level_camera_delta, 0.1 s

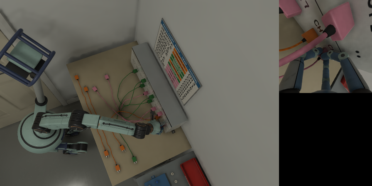R 263 1399 312, 64 71 30, 69 -35 -63, 13, tips 0 -18 145, -4 -2 133, -17 12 145. Base. Camera 1478, 8 93 35, 100 -8 0

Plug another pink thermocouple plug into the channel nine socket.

R502500501500500499487t500503499i500500500m504497498 B500500500
